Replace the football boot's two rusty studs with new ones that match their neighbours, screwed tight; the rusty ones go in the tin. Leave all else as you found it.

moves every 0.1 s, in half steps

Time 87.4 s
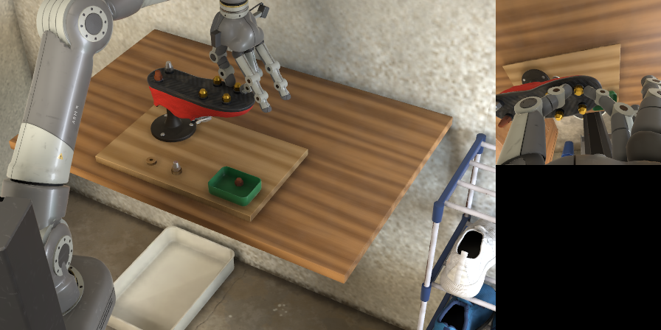C540 R488755631500600500572500430020t500476676i530613666m500520677r470614666e424673557

R502498499500430500500i500508494m500503501r500508494
R502498499500410500500i500507494r500507494
R500500500500400500500i500504496r500504496
R498500501500396500500i500503497r500503497
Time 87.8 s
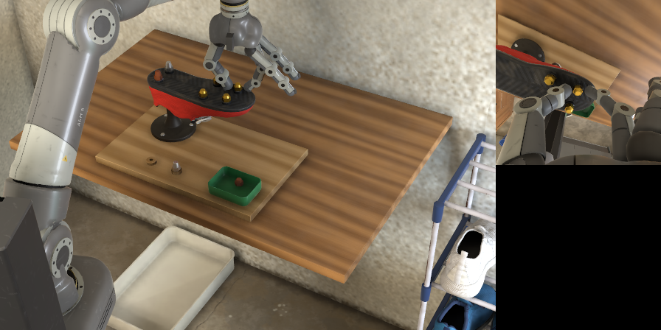C540 R488755632500600500600500491024t500475676i530622659m500522678r470622659e427672555

R500500500500406500500t500504500i500503498m500496500
R500500500500422500500
R500500500500448500500t500504500m500496500
R500498500500476500500t500504500m500496500
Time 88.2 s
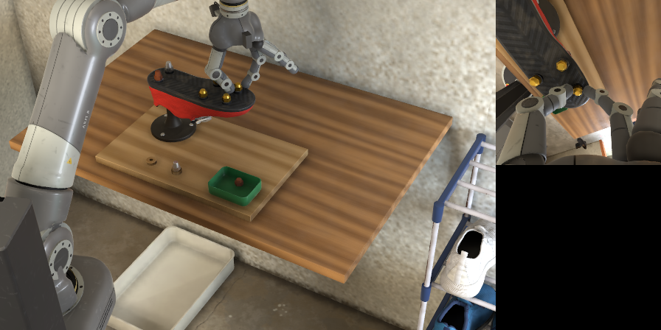C540 R488755632500600500588500548017t500478676i530625656m500519678r470624657e430672553

R500500500500514500500t500501500m500496500
R502500499500554500500t500499500m500496500
R500500500500576500500t500501500m500501500
R498500501500580500500t500511496i500498502m500487494r500498502
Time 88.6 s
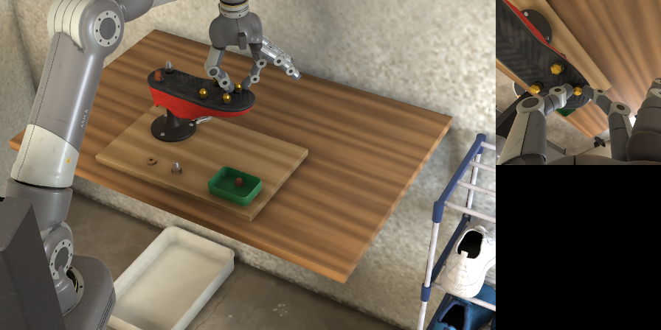C540 R488755632500600500598500518015t500478676i530625657m500517678r470624657e429672554

R499500498500580500500t500520492i500494505m500473487r500495505
R499500498500582500500t500526488i500491508m500463479r500492506
R499498498500574500500i500492506r500492506
R499498498500560500500i500492506r500492506
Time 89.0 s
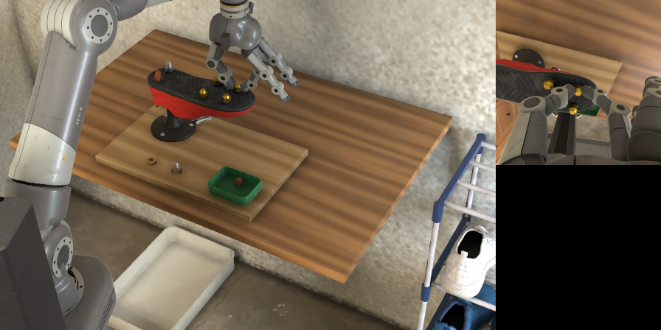C540 R488755631500600500591500459010t500482675i530617664m500515677r470616664e425673556

R499498498500548500500i500492506m500463480r500492505
R499498498500538500500i500492505r500492505
R499498498500530500500i500492505r500492505
R497498499500522500500i500494504r500492505
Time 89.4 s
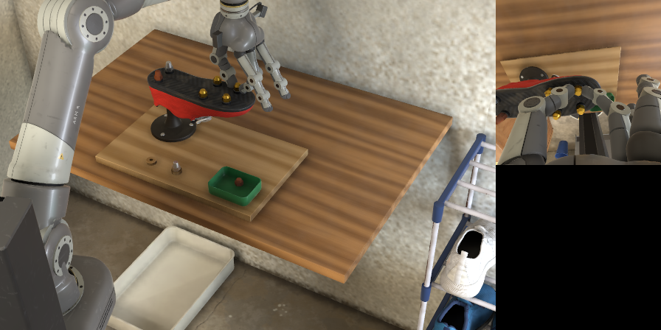C540 R488755631500600500574500433010t500482675i530607671m500515677r470607670e424673557

R497498499500514500500i500493504r500492505
Ri500495502r500491504
R499498498500502500500
Ri500497501m500463479r500495502
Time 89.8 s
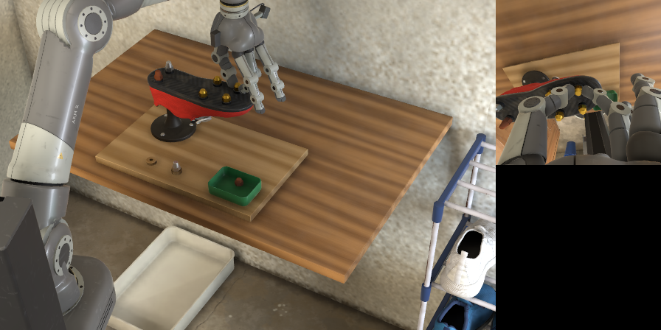C540 R488755631500600500570500428011t500482675i530600674m500515677r470596675e423673558

Ri500495502
Rt500513495i500498501m500480491r500500501
Rt500499500i500502499m500499500r500501499
Rt500498500m500501500r500501499
Rt500498500m500502500
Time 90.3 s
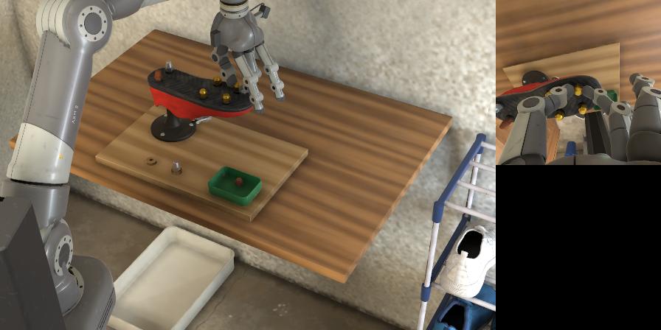C540 R488755631500600500570500428015t500479676i530599674m500517678r470596675e423673558

R498500501t500497500m500503500
Rt500495500i500508496m500506500r500509496
Rt500495500i500515491m500506500r500518490
Rt500497500i500518489r500520488
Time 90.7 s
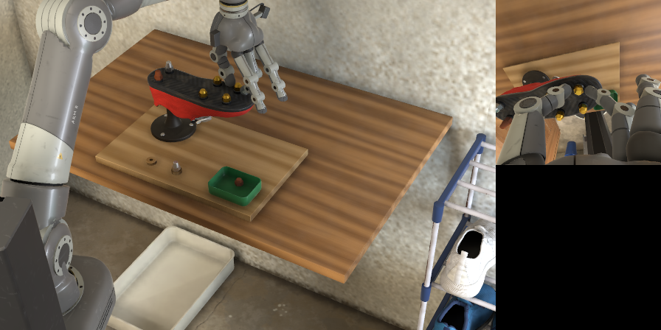C540 R488755631500600500570500428026t500474676i530610668m500523678r470608669e423673558

Ri500515489r500517488
Ri500510492r500511492
R500490500i500506495r500507494
R500472500i500504497r500504497
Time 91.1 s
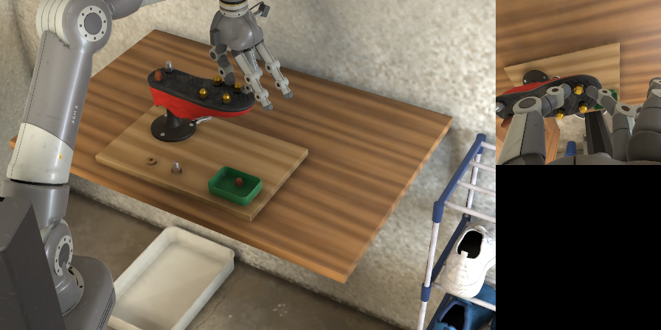C540 R488754631500600500570500428027t500474676i530623658m500524678r470623659e423673558

R498464501500498500500
R494468500500496500500r500501499
R479480505500482500500
R458490513500456500500i500501499
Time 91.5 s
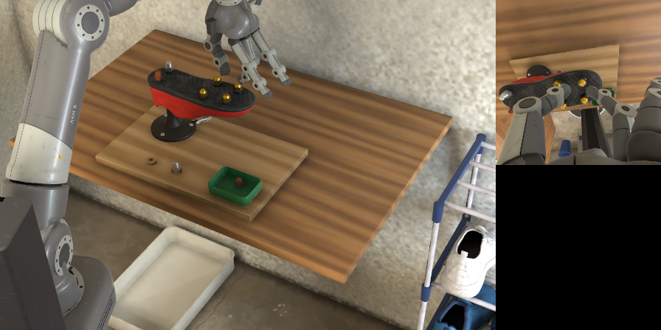C540 R484748632500600500577500437027t500474676i530624658m500524678r470622660e422672556

R445496517500436500500r500503497
R445500517500424500500r500505496
R448500514500418500500i500502498
R450500515500416500500r500502498
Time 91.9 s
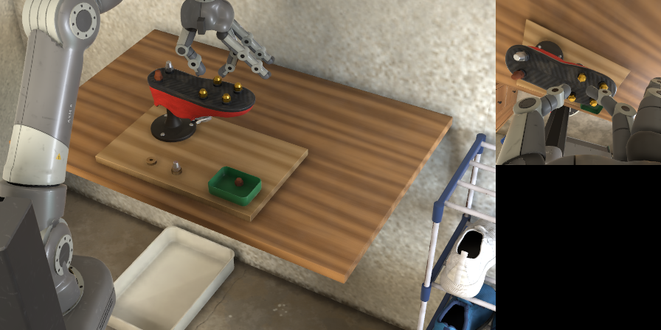C540 R472747636500600500600500491027t500474676i530623659m500524678r470625657e419669553

R452500515500416500500
R454500514498416501500
R455500511498416501500
R456500513501416502500
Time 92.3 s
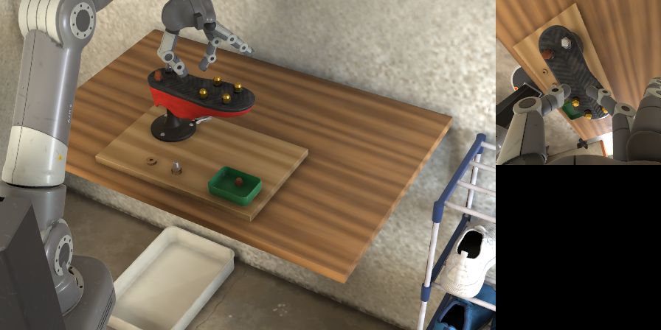C540 R463748638501600500588500547027t500474676i530623659m500524678r470624657e419667551

R454498514501416502500
R452498515500416500500
R448500516500416500500
R443500518500418500500
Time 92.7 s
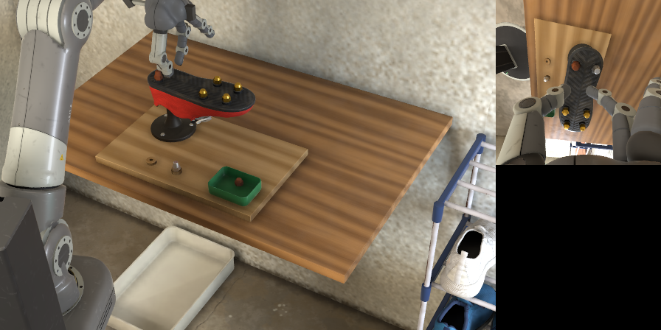C540 R451747642500600500534500594027t500474676i530623659m500524678r470624657e418666550

R446500517500430500500
R456500513500450500500
R473500507500472500500
R488500502
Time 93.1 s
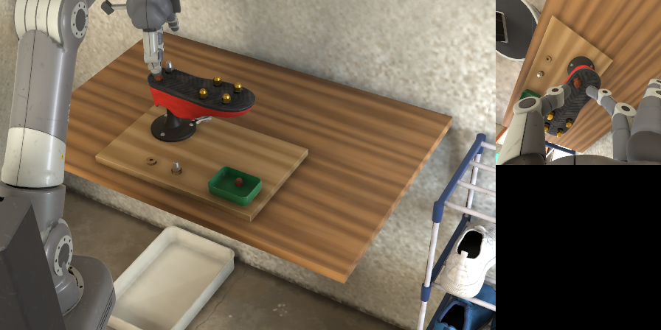C540 R442747644501600500501500600027t500474676i530623659m500524678r470624657e416666550

hold
hold
hold
R502516499
R502530499
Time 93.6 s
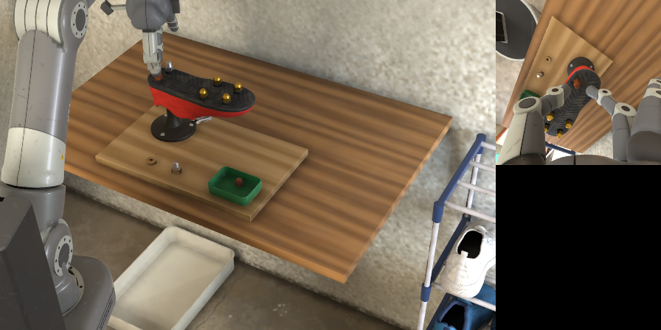C540 R442748644500600500502500600027t500474676i530623659m500524678r470624657e416666550

R502536499
R502530499
R500518500
hold
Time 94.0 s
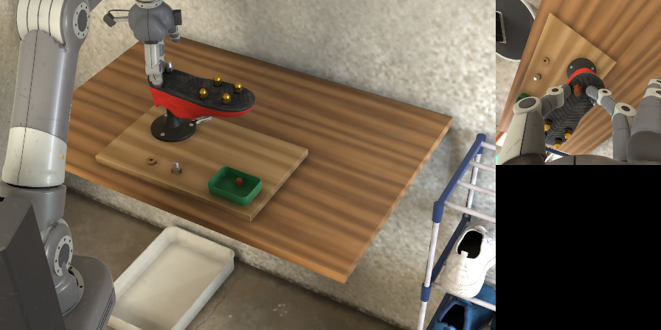C540 R443755644500600500502500600027t500474676i530623659m500524678r470624657e417667551

hold
Rt500504500i500502498m500496500
Rt500505500m500495500
Rt500505500
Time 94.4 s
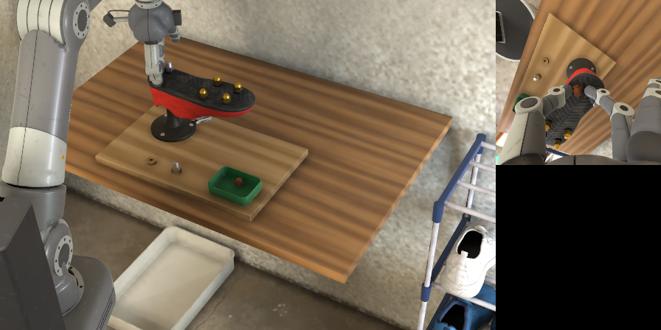C540 R443755644500600500502500600021t500477676i530622659m500521678r470624657e417667551

Rt500505500m500495500
Rt500505500m500495500
Rt500499500m500495500
R500500500t500499500m500495500
Rt500506498i500502498m500493497r500499501
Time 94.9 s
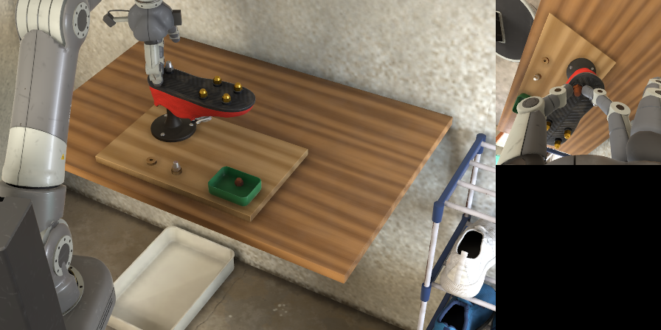C540 R443755644500600500502500600014t500478676i530622660m500516678r470624657e417667551

Rt500517493i500499501m500479490r500494505
Rt500526488i500495504m500467481r500493506
R500500500500498500500t500526488i500492506m500465480r500492506
R500498500500492500500t500526488i500492506m500465480r500492506
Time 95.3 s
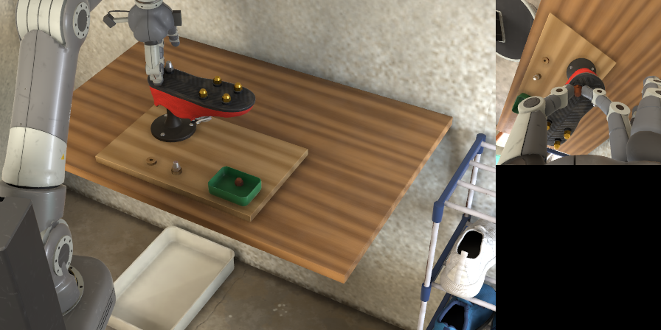C540 R443755644500600500501500600010t500481675i530616664m500514677r470618663e417667551

R500498500500484500500i500492506r500492506
R500498500500472500500i500492505m500464480r500492505
R500498500500460500500i500493504r500492505
R500498500500438500500i500495503r500492505
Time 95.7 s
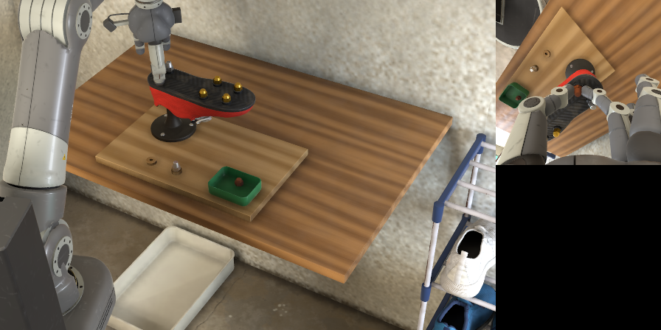C540 R442755644500600500481500598010t500481675i530606671m500514677r470607670e418667550

R500498500500418500500i500494503m500465480r500492505
R500498500500406500500i500494503r500492504
R499498498500400500500
R499498498498398501500t500525488i500495502
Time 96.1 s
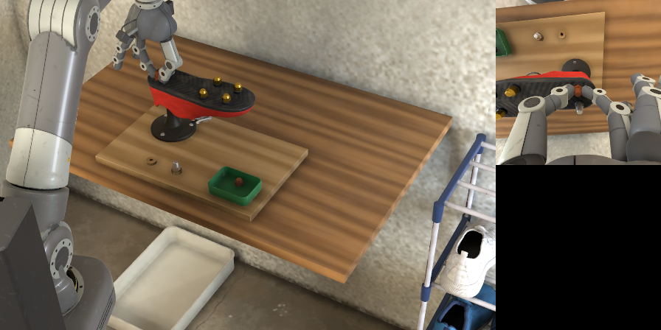C540 R442755644500600500416500555010t500482675i530600674m500515677r470598675e422667549

R499498498500396500500i500495502r500497501
R500500500500396500500
R499498498499398498500t500522490m500468483
R500498500500404500500t500510496i500501500m500485494r500501500
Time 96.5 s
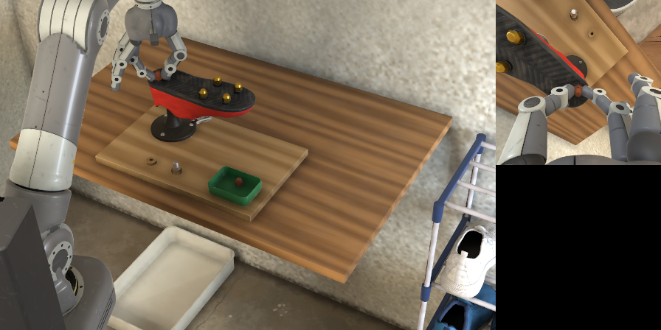C540 R442755644500600500402500479010t500482675i530596676m500515677r470595676e425667548

R500498500500414500500t500499500m500500501
R500500500500464500500t500498500m500501500
R500500500500528500500t500497500m500502500
R500500500500570500500t500497500m500503499
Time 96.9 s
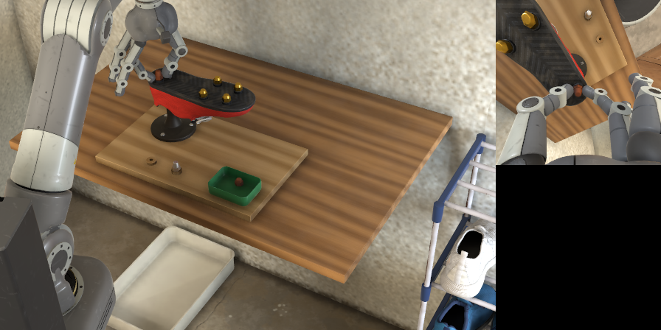C540 R442755644500600500405500470016t500478676i530597675m500518678r470597676e427667548

R498500501500590500500t500495500i500510494m500506500r500511494
R500500500500598500500t500495500i500517490m500505500r500517490
R500500500500600500500t500498500i500518489r500520487
R500500500500602500500i500516489r500516489
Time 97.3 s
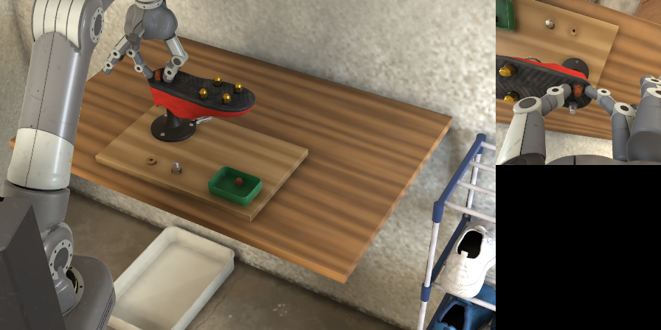C540 R442755644500600500410500544025t500474676i530615665m500523678r470615665e423667549

R501500502500604500500i500511491r500511491
R501500502500604500500t500505500i500508493m500495500r500507494
R502500499500602500500
R502498499500598500500t500505500m500495500
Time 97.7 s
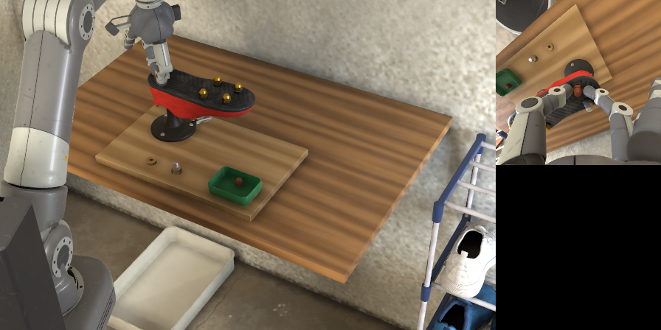C540 R443755644500600500468500595018t500478676i530624657m500519678r470624657e419667550

R500498500500584500500t500501500m500499500
R500500500500554500500t500508497i500497503m500488495r500497503
R500500500500498500500t500516493i500493506m500476489r500493506
R500500500500446500500t500519491i500493506m500472486
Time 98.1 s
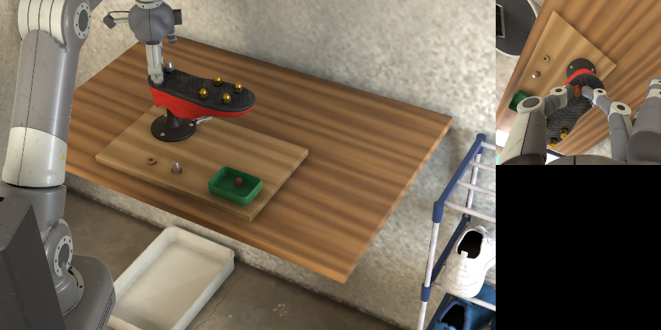C540 R443755644500600500489500599011t500481675i530620661m500515677r470620661e417667551

R500500500500416500500t500517493i500492506m500475488r500492506
R499498498500402500500t500517493i500492506m500475488r500492506
R499498498500396500500i500492506m500476489r500492506
R500498500500396500500i500492505r500492505
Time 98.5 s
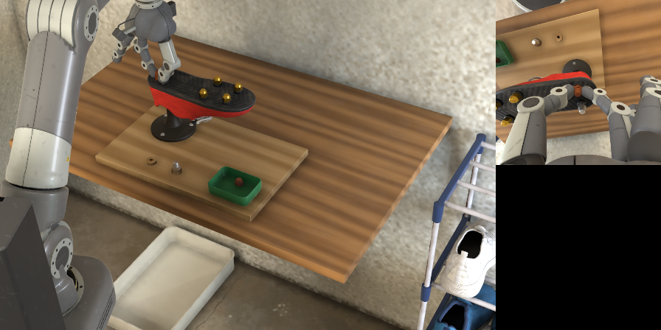C540 R442755644500600500424500564010t500481675i530611668m500515677r470611668e421667550

R500498500500398500500t500516494i500492505r500492505
R499498498500398500500i500492505r500493504
R499498498500400500500i500492505r500493504
R499500498500402500500t500514495i500494503m500479491
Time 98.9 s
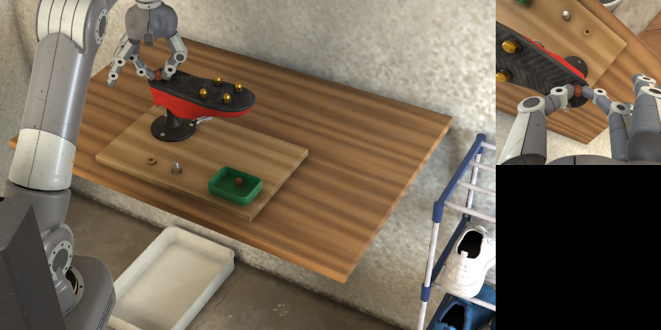C540 R442755644500600500400500492010t500481675i530601674m500515677r470602673e425667549

R499500498500410500500t500506498i500500499m500490497r500499500
R500500500500424500500t500499500i500505497m500501500r500504498
R500500500500472500500t500498500m500502500
R500500500500532500500t500497500m500502500
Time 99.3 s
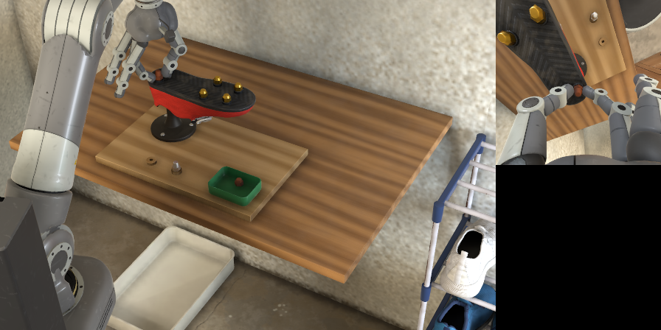C540 R442755644500600500410500457015t500479675i530605672m500517677r470605672e427667548

R498500501500572500500t500497500m500502500
R498500501500590500500
R501500502500598500500
R501500502500602500500
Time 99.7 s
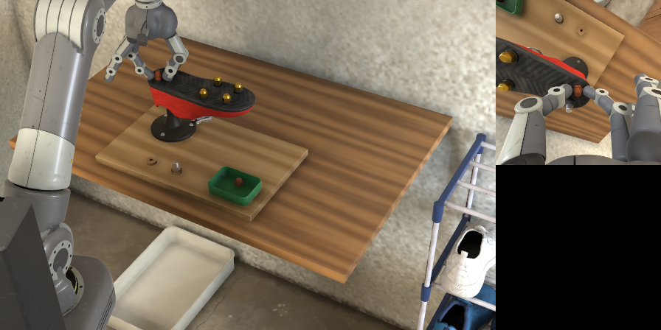C540 R442755644500600500403500526019t500477675i530605671m500519677r470605672e424667549

R500500500500602500500i500503499m500502500r500502498
R500498500500602500500i500509494m500503500r500509494
R502498499500602500500t500504501i500518486m500497501r500519485
R503500501500602500500m500497501r500517487
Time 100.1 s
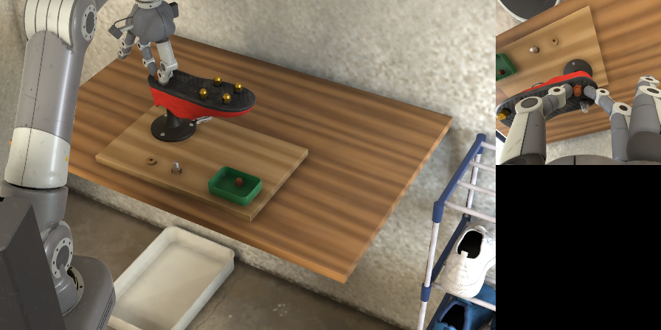C540 R443755644500600500451500587018t500478676i530615665m500519678r470618662e420667550

R500500500500598500500t500504500m500496500
R498500501500584500500t500503498i500507494m500496498r500503498
R498500501500556500500t500508496i500502499m500488495r500494505
R500500500500498500500t500513494i500496503m500481491
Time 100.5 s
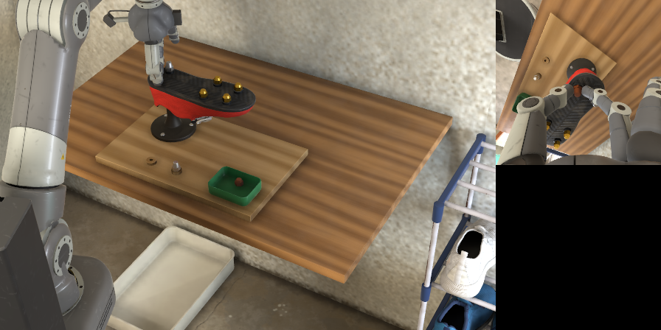C540 R443755644500600500500500600012t500480675i530621661m500515677r470621660e417667551

R500500500500446500500t500514494i500492506m500480491r500493506
R500498500500414500500t500516494i500492506m500478490r500492506
R500498500500400500500t500516493i500492506m500477489r500492506
R500498500500398500500t500517493i500492505r500492506
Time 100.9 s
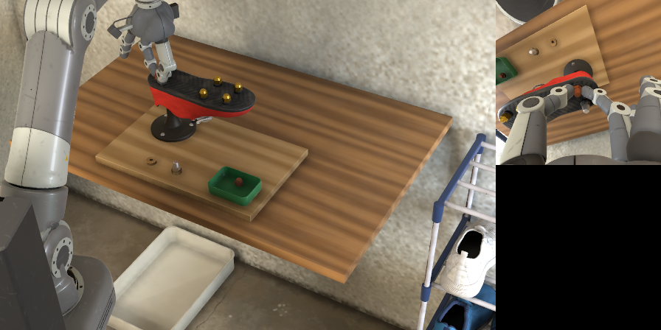C540 R442755644500600500446500584011t500481675i530612667m500515676r470613666e420667550

R499498498500398500500i500492505r500492505
R499498498500398500500i500493504r500493504
R499498498500398500500i500493504
R499498498500398500500t500516494i500494503m500477490r500495503
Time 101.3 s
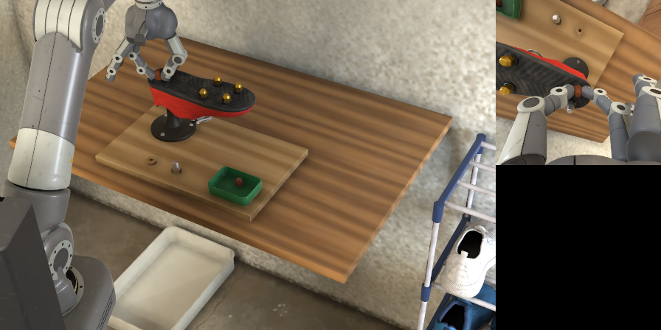C540 R442755644500600500401500511011t500481675i530602673m500515676r470604672e424667549

R499498498500400500500t500514494m500479491r500495503
R500498500500412500500t500506498i500501500m500490497r500499501
R500498500500426500500t500499500i500504498m500500499r500503498
R500498500500452500500t500498500m500501500
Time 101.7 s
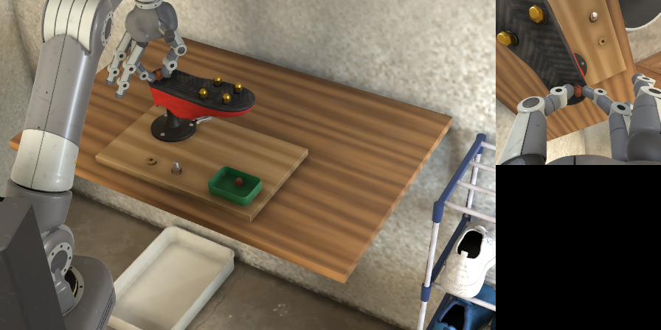C540 R442755644500600500413500450014t500480675i530602673m500517677r470603673e427667548

R500500500500482500500t500497500m500502500
Rt500497500m500502500
hold
Rt500499500i500501499m500502500r500501499
R500500500500522500500t500499500i500511493m500503500r500510493
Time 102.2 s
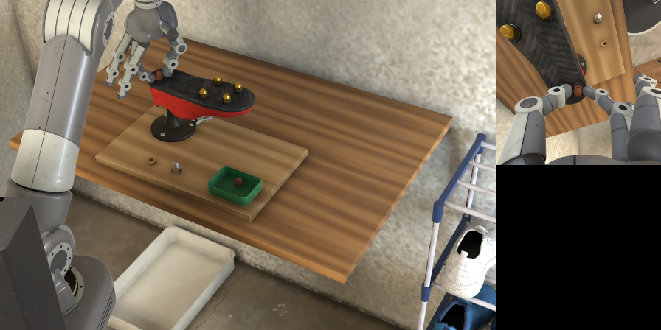C540 R442755644500600500415500447019t500477675i530603672m500519677r470604672e428667548

R500500500500550500500t500499500i500516489m500503500r500515490
R499500503500574500500t500498500i500516489m500503500r500514490
R499500503500592500500i500510492m500502501r500510492
R501500502500600500500i500506495r500506495
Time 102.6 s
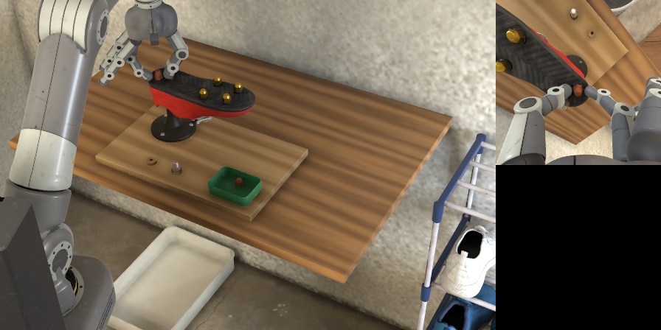C540 R442755644500600500400500498024t500475675i530621660m500522677r470620661e425667549

R500498500500602500500
R500498500500602500500i500502498r500502498
R500500500500604500500r500501499
R503500501500604500500t500504500i500501499m500495500
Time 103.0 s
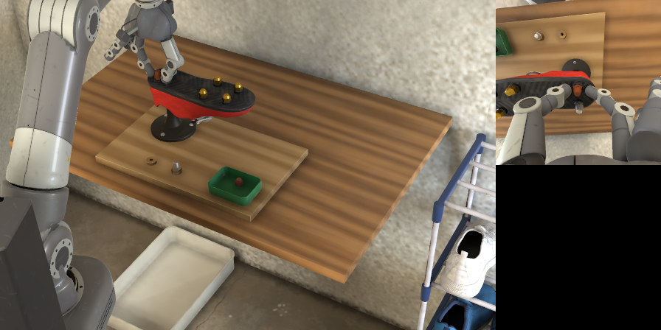C540 R442755644500600500429500570025t500475675i530624658m500523678r470624657e421667550

R503500501500602500500
R500500500500596500500m500495500
R500500500500582500500t500501500m500497499
R500498500500550500500t500508497i500496504m500488495r500496504
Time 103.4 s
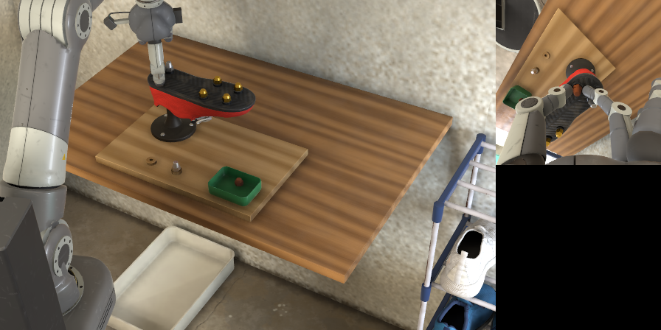C540 R443755645500600500493500600017t500477676i530625657m500518678r470625657e417667551

R500500500500492500500t500516494i500493506m500476489r500493506
R498500501500442500500t500521491i500493506m500471485r500493506
R497498499500414500500i500492506m500473486r500492506
R499498498500400500500t500520492i500492506r500492506
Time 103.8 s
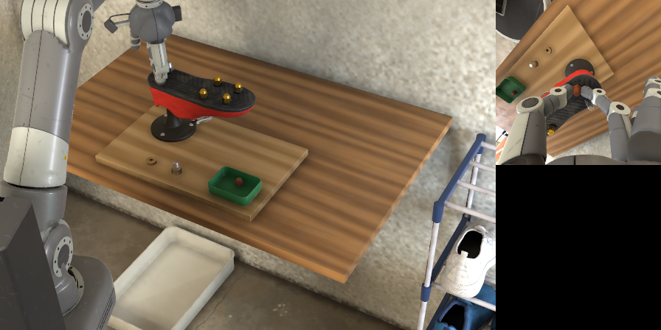C540 R443755645500600500462500593010t500480675i530617663m500513676r470617663e419667551

R499498498500396500500t500519492i500492506m500474487r500492506
R499498498500396500500i500492505r500492505
R499498498500398500500t500518493i500492505m500474488r500492505
R499498498500398500500t500517493i500493504m500475488r500493504
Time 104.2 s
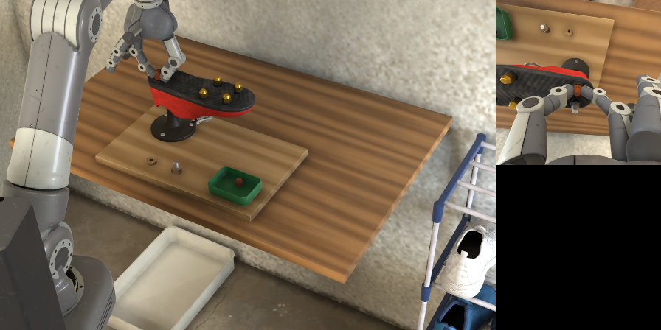C540 R442755644500600500407500537010t500480675i530607670m500514676r470607670e423667549

R502498499500400500500i500493504r500493504
R502500499500402500500t500514495m500479491
R502498499500412500500t500506498i500501500m500491497r500501500
R502498499500428500500t500499500i500504498m500501500r500504498
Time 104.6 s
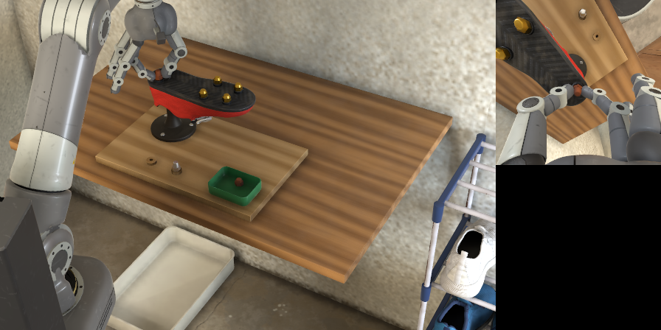C540 R442755644500600500404500472011t500480675i530601674m500514677r470601674e426667548

R502500499500478500500t500498500m500501500
R500500500500536500500t500497500m500502500
R501500502500574500500t500497500i500501499
R501500502500592500500t500498500m500501499
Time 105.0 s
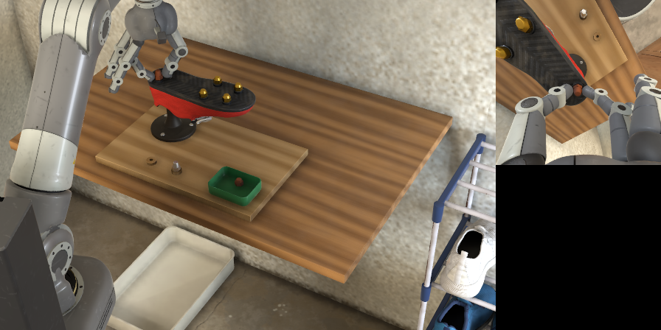C540 R442755644500600500402500480017t500477675i530605672m500518677r470605672e426667548

R500500500500598500500t500500499m500501499
R500500500500602500500
R501500502500604500500
R501500502500602500500t500499500i500505497m500502500r500505497
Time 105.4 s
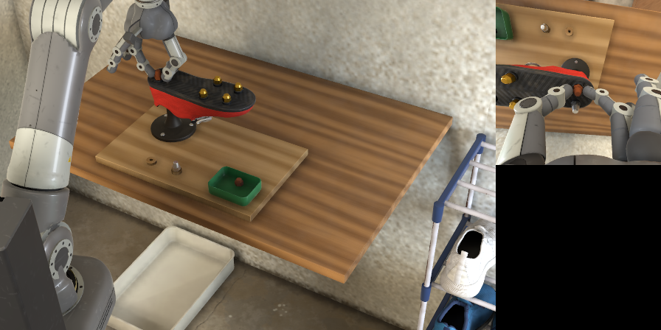C540 R442755644500600500416500555018t500477674i530605671m500519676r470605672e422667550

R500500500500602500500t500502501i500519486m500499501r500520485
R502500499500604500500
R500500500500596500500m500498501
R498500501500582500500t500499500m500499500r500504496
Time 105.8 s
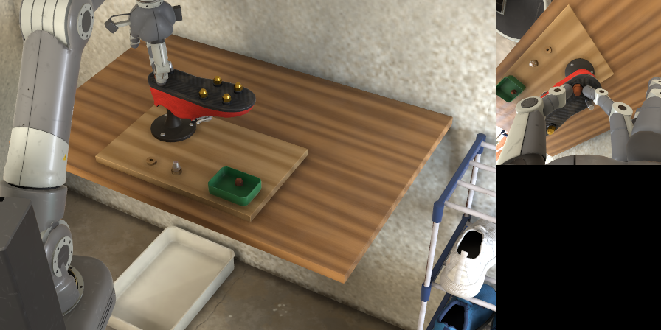C540 R443755644500600500479500598017t500477676i530623659m500518678r470623658e418667551

R498500501500550500500t500507497i500498501m500489496r500499501
R500500500500492500500t500516493i500493506m500477489r500495504
R500500500500442500500t500524489i500492506m500467482r500493506
R500498500500414500500t500522490i500492506m500470483r500492506
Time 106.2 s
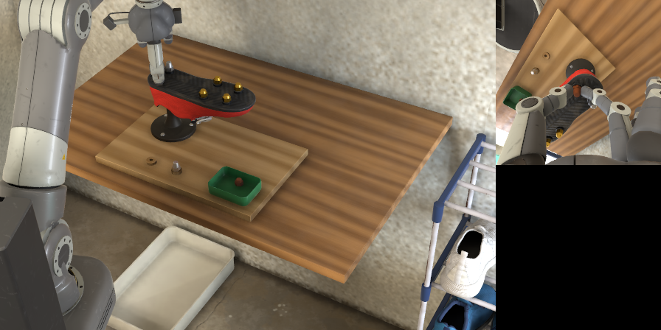C540 R442755644500600500479500598011t500480674i530618663m500513676r470620661e418667551

R500498500500400500500t500523490i500492506m500469483r500492506
R500498500500396500500i500492505m500469484r500492506
R500498500500396500500i500492505r500492505
R500498500500398500500t500522491i500492505m500470484r500492505
